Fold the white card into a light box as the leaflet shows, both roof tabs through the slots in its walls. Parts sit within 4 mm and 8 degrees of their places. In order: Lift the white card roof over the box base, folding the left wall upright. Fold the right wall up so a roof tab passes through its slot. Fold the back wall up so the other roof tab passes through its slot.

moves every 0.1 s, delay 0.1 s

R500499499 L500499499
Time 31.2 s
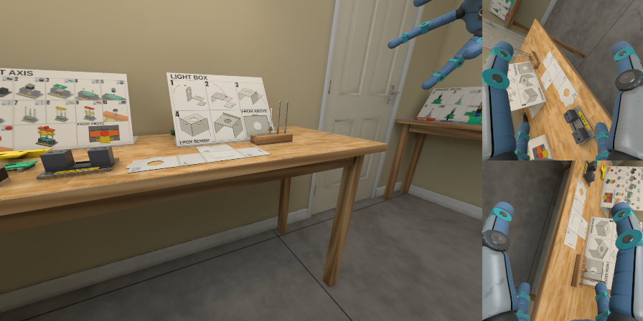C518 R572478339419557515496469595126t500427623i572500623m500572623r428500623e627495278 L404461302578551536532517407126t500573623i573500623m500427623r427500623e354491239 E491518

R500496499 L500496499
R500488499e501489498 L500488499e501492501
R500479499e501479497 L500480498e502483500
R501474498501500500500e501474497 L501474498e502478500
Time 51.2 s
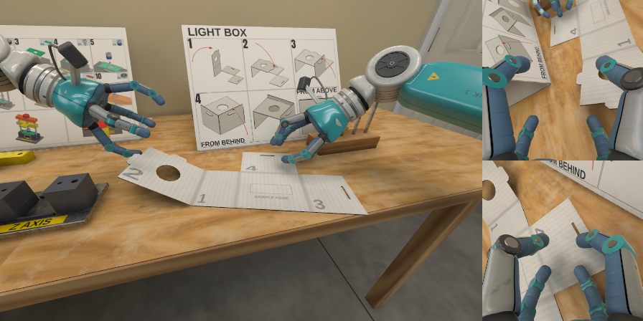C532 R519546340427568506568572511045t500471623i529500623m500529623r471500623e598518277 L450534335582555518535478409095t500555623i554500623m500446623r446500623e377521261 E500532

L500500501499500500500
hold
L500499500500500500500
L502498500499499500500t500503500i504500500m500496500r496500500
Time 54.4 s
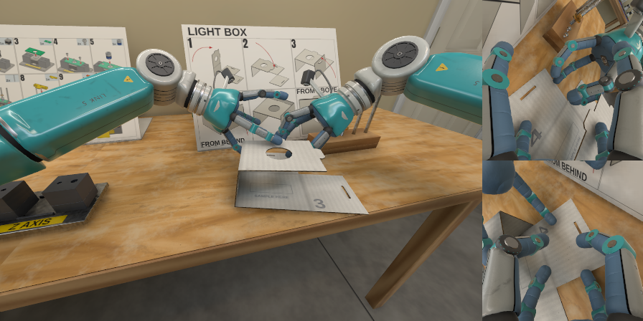C532 R521543339427568505568572511060t500471623i529500623m500544626r471500623e600516277 L507536343588547508545412519126t500573623i573500623m500431625r428500623e417522282 E500532

R548500482494515496500m500486498 Lm500494497
R545503474494516496500m500486498e537500463 Lm500493497
R533504469494516496500e530502463 Lm500492497r501500500
R518505470495514496500 Lm500491497r501500500
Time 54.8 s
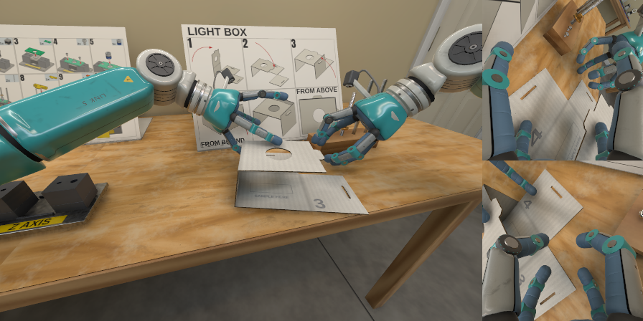C532 R540543332434573514573568490050t500471623i529500623m500534624r471500623e615515264 L507537343588547508545413519126t500573623i573500623m500431624r428500623e417522282 E500532

R507503481497508497500 Lm500491497r499500500
R502501494499503499500 Lm500490496r499500500
hold
Lm500489495r501500500
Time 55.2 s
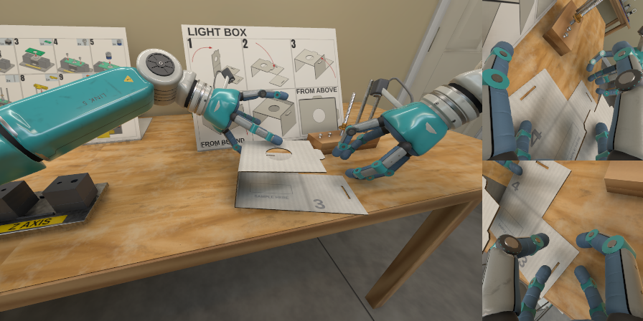C532 R545545324439577520573564477046t500471623i529500623m500530623r471500623e621515256 L507536343588547508545412518126t500573623i573500623m500431624r427500623e417522282 E500532

hold
Lm500488495
Lm500488494
R500500500 Lm500487494
Lr501500501
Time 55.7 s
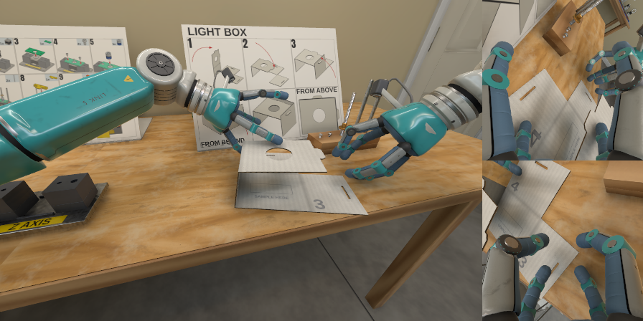C532 R545545324439577520573564477046t500471623i529500623m500530623r471500623e621515256 L507536343588547508545412518126t500573623i573500623m500430624r427500623e417522282 E500532

Lm500487494
Lm500486493
hold
R499502500 Lm500486493
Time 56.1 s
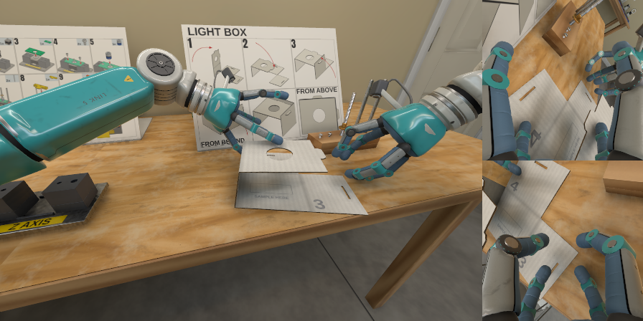C532 R545545324439577520573564477046t500471623i529500623m500530623r471500623e621515256 L507536343588546508545412518126t500573623i573500623m500429624r427500623e417522282 E500532

R498507500 L499503498501501500500m500485493
R496508499 L499503498502502499500
R495504500 L499503498502502499500r501500500
R493502500 L499503498502502499500m500485492
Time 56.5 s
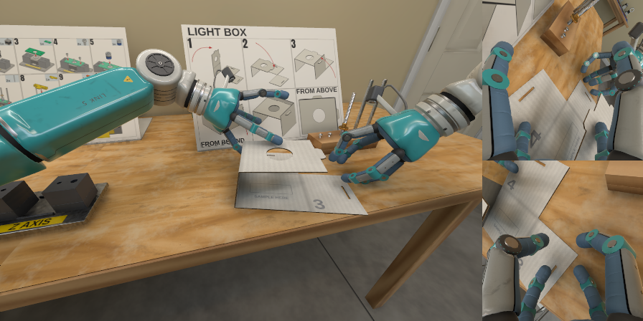C532 R544548324439577520573564477043t500471623i529500623m500527622r471500623e620516256 L507536342589545507544412516126t500573623i573500623m500429624r428500624e417522282 E500532

R491501501 L499503498
R492499500m500503501 L498504498501502500500m500485492
R495497500m500504501 L498504498502502499500
R497495500 L499503498r499500499
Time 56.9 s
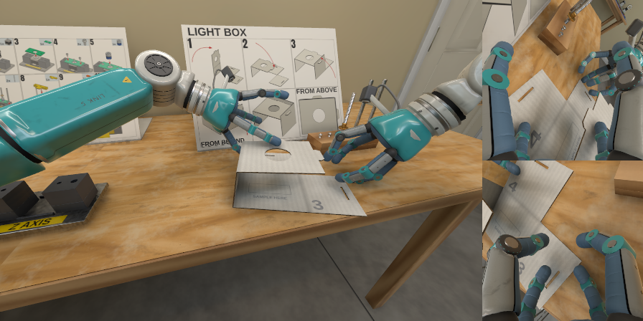C532 R542547324439577520573564477045t500471623i529500623m500529623r471500623e619517258 L507536342589545506544411513126t500573623i573500623m500428623r429500624e416523282 E500532

R498491499m500502501 Lm500485492
R497485500m500500501 Lr498500499
R495479500m500498500 Lm500485492
R490474500
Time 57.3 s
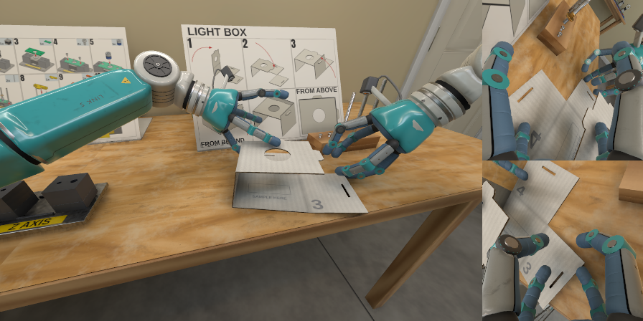C532 R541543324439577520573564477050t500471623i529500623m500534624r471500623e619516259 L507536342590544506543411512126t500573623i573500623m500428623r428500623e416523282 E500532

R484472501m500495499 Lr499500500
R487477501m500493499
R497487500m500492499 L499504499500501500500m500485493
R509499499m500495499
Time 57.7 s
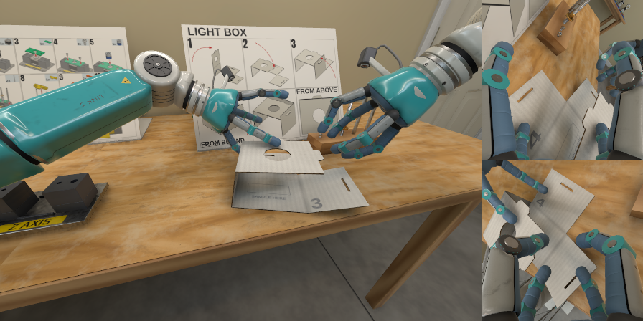C532 R537533324439577520573564477045t500471623i529500623m500529624r471500623e618512264 L507536341590544506543410512126t500573623i573500623m500428623r427500623e416523282 E500532

R516510499m500499499
R517520499500501502500m500501500
R515527500500502506500
R511523500500502506500 Lm500484491
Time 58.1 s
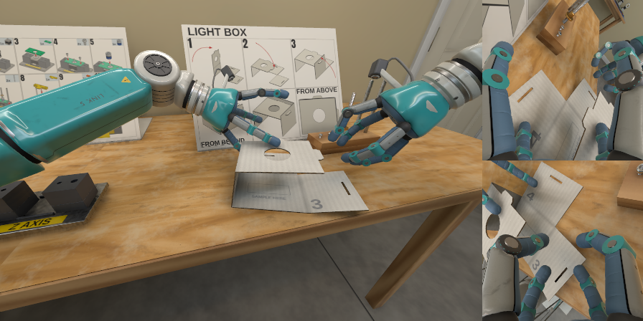C532 R543541324436574521570567476044t500471623i529500623m500528623r471500623e621515257 L507535342590544505543411512126t500573623i573500623m500428624r427500623e416523282 E500532

R505511500 Lm500484490
Lr501500501
Lm500484490
Lm500484489
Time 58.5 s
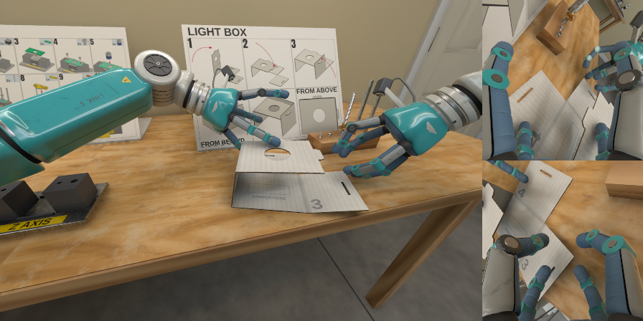C532 R544544324435573521568569475045t500471623i529500623m500529623r471500623e621516255 L507535341590544505543411511126t500573623i573500623m500428625r427500623e416523282 E500532

Lm500484488
Lm500485488
R498504498500500498500 Lm500485487
R496510496500501494500 L500503498501501499500r501500500
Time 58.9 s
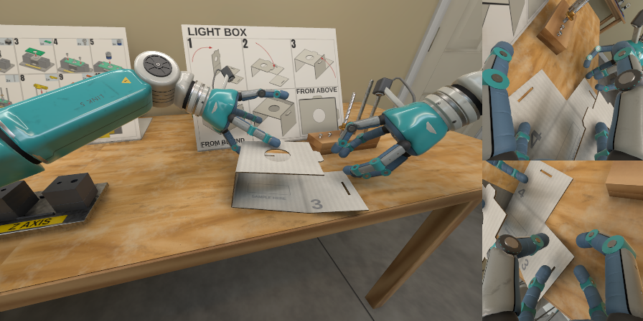C532 R544544324435573521569568475045t500471623i529500623m500529623r471500623e621516255 L507536341590544505543411512126t500573623i573500623m500428622r427500624e416523282 E500532

R492509497500501494500 L499502498502502499500m500484491
R489504499 L498502498m500484493
R489499500500500501500 L498502498501501499500m500485494r500500499
R490497500500500503500m500501500 L497502498501502499500m500485495r499500499
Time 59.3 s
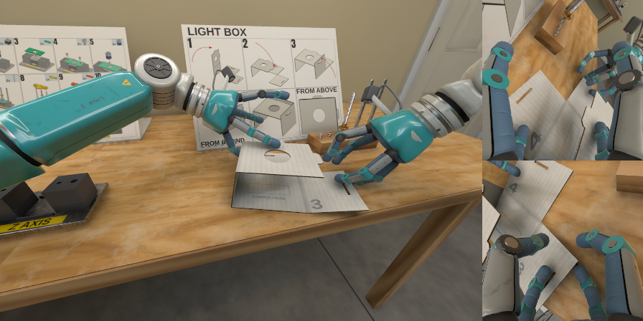C532 R540547323439576522572565475044t500471623i529500623m500528623r471500623e619517257 L507536341591542505542409509126t500573623i573500623m500427620r429500624e416524281 E500532

R493493501500502506500 L498503498501502500500
R497488501500503509500 L499503498501501500500m500485495
R500486500500503510500
R500485500500504511500 L499504499501501500500r498500500
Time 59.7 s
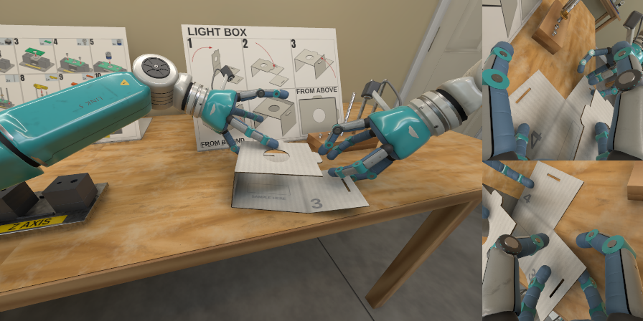C532 R538544324433570524564571473045t500471623i529500623m500529623r471500623e618519256 L507535341591542504541409507126t500573623i573500623m500427622r428500623e416524281 E500532

R497483501499503511500
R492479501499503509500
R487478502500502506500m500499500
R482480502e491502511
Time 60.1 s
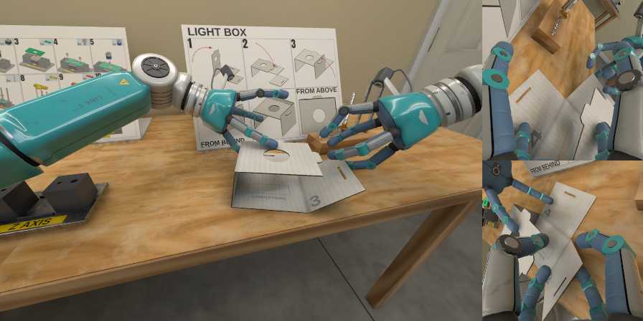C532 R535535324424559527551580469046t500471623i529500623m500530623r471500623e618520254 L507535340591542503542409506126t500573623i573500623m500427623r426500623e416523281 E500532

R482484502 Lm500485492
R484489502 Lr501500500
R490494501m500498499
R496497500m500497499
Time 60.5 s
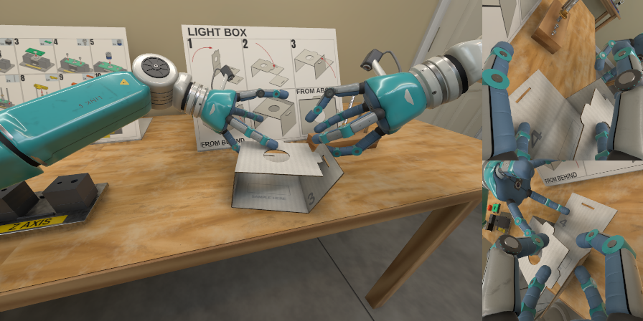C532 R528530325424559527551580469046t500471623i529500623m500530623r471500623e615520259 L507535340591542503542409506126t500573623i573500623m500427623r427500623e416523281 E500532

hold
hold
R498498500 Lr501500500
R496497501 L500504499
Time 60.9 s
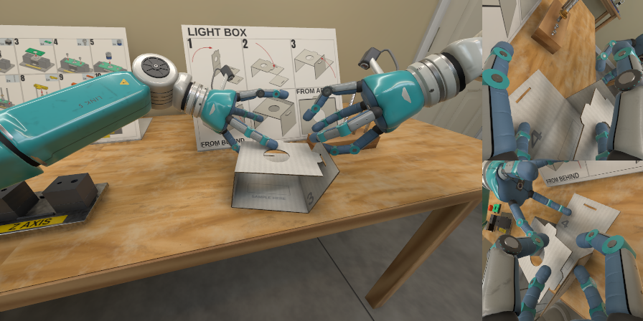C532 R528530325424559527551580469045t500471623i529500623m500529623r471500623e614520259 L507535340591542503542409506126t500573623i573500623m500427623r427500623e416523281 E500532

R496497501
R497498500 L499504499501500500500
L500505498
R498499500 L500504498501500500500
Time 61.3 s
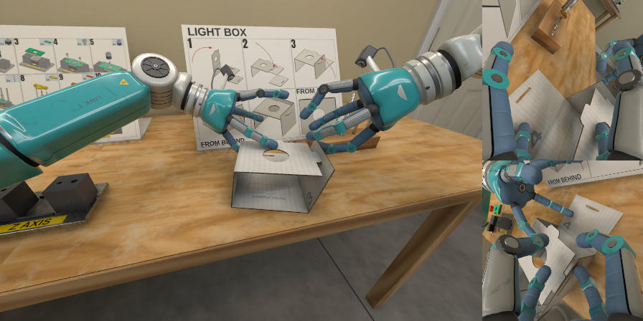C532 R526529325424559527551580469045t500471623i529500623m500529623r471500623e614520260 L507535340591542504542409505126t500573623i573500623m500427623r427500623e416524281 E500532

L500504498501501500500
R499499500 L500505498501501500500
R499498500m500499500 L500505499501500500500
R499498500 L500505499501500500500m500486492
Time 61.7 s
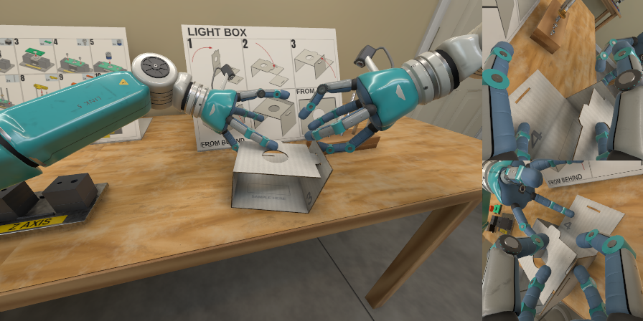C532 R526529325424559527551580469045t500471623i529500623m500529623r471500623e613520261 L507535340591542504542409503126t500573623i573500623m500427623r428500623e416524281 E500532

R498499500
R498499500 L499505500
L499505500499500500500
R499499500 Lr499500500
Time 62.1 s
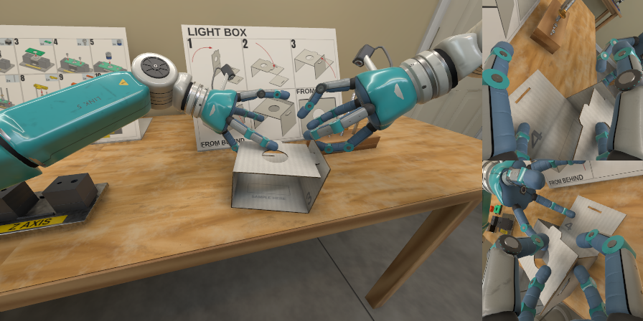C532 R525529325424559527551580469045t500471623i529500623m500529623r471500623e613520261 L507535340591542504542409504126t500573623i573500623m500427623r428500623e416524281 E500532

hold
L499504499500500499500r500500501
hold
Rm500499501 L500504499
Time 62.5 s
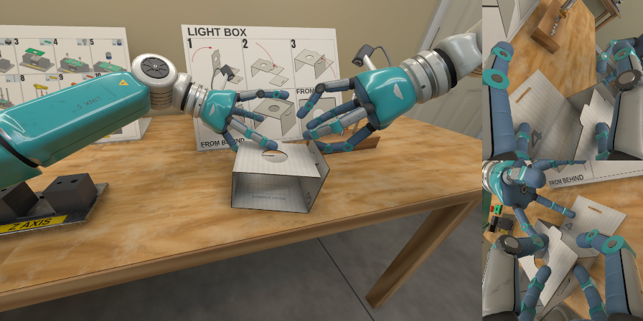C532 R525529325424559527551580469045t500471623i529500623m500529623r471500623e613520261 L507535340591542503541409504126t500573623i573500623m500427623r427500623e416524281 E500532

hold
R498499500 L499504499501501500500
R497498500 L499504499501502499500
R496498500 L498504499501502498500
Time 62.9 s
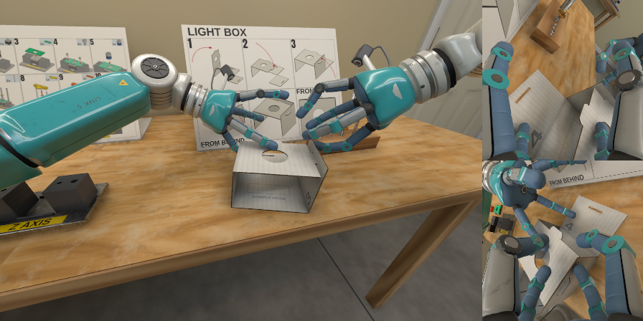C532 R525529325424559527551580469045t500471623i529500623m500529624r471500623e612520262 L507535340591541502541409503126t500573623i573500623m500427623r428500624e416524281 E500532

Rm500500499 L498504499501502498500r500500499
R498499501 L499504499501502499500r499500499
L499504499
L499504499501501499500r498500499
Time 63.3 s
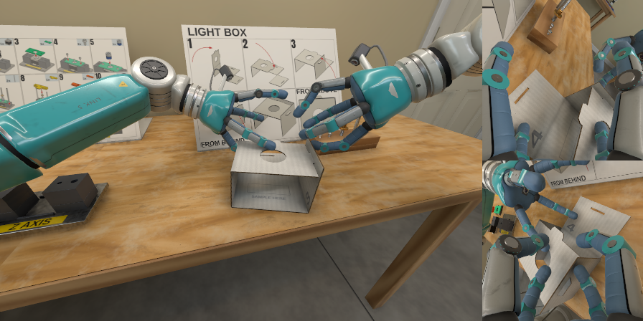C532 R524528326424559527551580469045t500471623i529500623m500529623r471500623e612520262 L506535340592539501539408502126t500573623i573500623m500427623r429500624e416524281 E500532

Lm500487493
Lr498500499
hold
Lr498500499
hold
R499499500 Lm500487494r497500499
hold
R498499500
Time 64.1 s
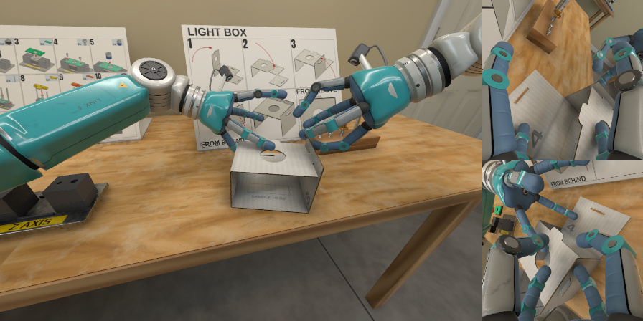C532 R524528326424559527551580469045t500471623i529500623m500529623r471500623e612520262 L506535340592539501539408501126t500573623i573500623m500427623r427500623e416524281 E500532

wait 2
Lr501500500
hold
R501499500 L500503498501501500500t500495500i496500500m500497497r506500500
R505498499 L500495495507503502500t500488500i488500500m500510499r514500501
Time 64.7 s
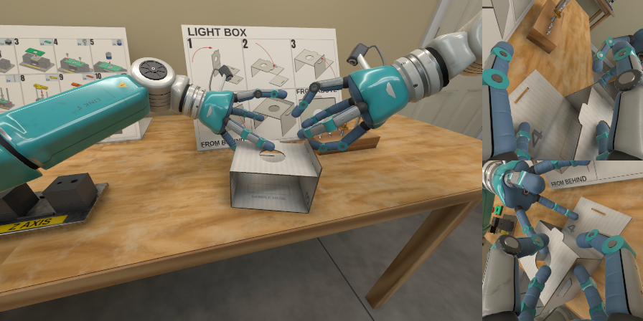C532 R523528326424559527551580469045t500471623i529500623m500529623r471500623e612520262 L506535340592539501539408501126t500573623i573500623m500427624r426500622e416524281 E500532

R510497499 L500485491513506503500t500488500i488500500m500511500r514500501
R516497500499499499500 L499478489516507503500t500490500i489500500m500513501r514500501
R519498504498497497500 L498475488516508503500t500493500i489500500m500512500r512500500e493496503
R518501513498496496500 L497476487515508503500t500495500i489500500m500512500r511500500
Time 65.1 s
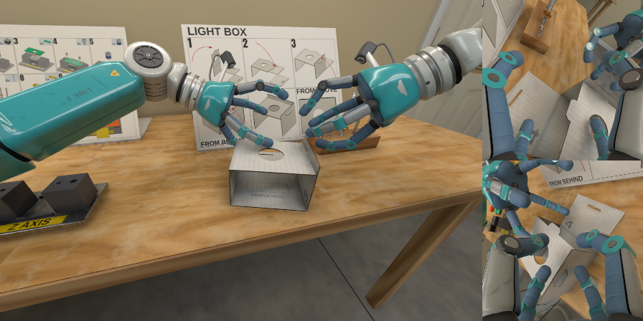C532 R527528325424559526552580469045t500471623i529500623m500529623r471500623e614519261 L506530336591542500542411484109t500560623i560500623m500438623r440500623e413523281 E500532

R513505522499496496500 L496478486515507503500t500496500i496500500m500510500r504500500
R505510525499497497500 L496482482516507504500t500495500i496500500m500505500r504500500
R498514525498497497500 L496486478516508504500t500495500i500500499m500501500r501500500
R493517523498497496500 L496491474515508504500t500497500i488500499m500511499r512500499
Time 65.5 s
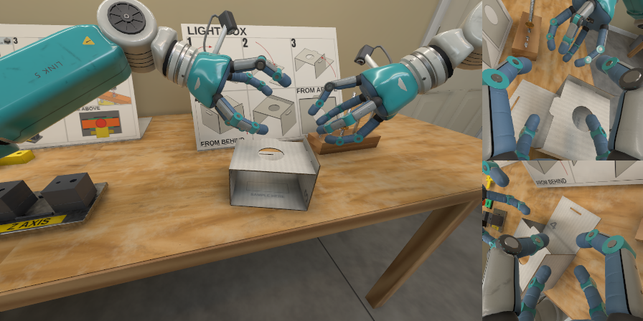C532 R533531335426564520558576470045t500471623i529500623m500529623r471500623e611515268 L504521329588548501543421456090t500553624i551500623m500449623r449500623e408520282 E500532

R489519520499497496500 L496496472515507503500t500500499i498500500m500501500r502500500
R487521515499497496500 L495501474515507503500t500497500i493500500m500506500r506500500
R488522511498497496500 L496506477515507504500t500498500i504500500m500496500r496500500
R490518506498497496500 L497509483515507504500
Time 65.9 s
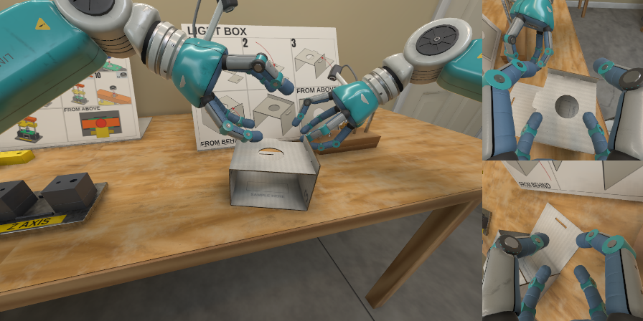C532 R529539343429569515563572471045t500471623i529500623m500529623r471500623e605515274 L502520319586551503541434437084t500551623i546500623m500454623r454500623e403521280 E500532

R493511503499497497500 L497510489514507503500
R497505500500498498500 L498506494508505502500
L499501497503502501500
R500499499
